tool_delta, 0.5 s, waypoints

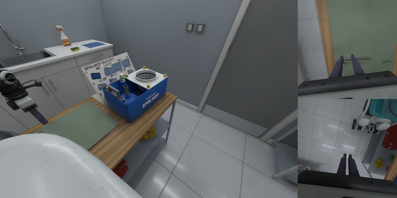R 395 259 -2, -1 100 1, -86 -2 51, 9. L -576 467 373, 0 100 0, 84 0 -54, 32. Base. Head 34 40. Camera 569, 0 65 76, 100 0 0

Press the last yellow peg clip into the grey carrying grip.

R500500500500500500501 L430465546501500534500 B500500500
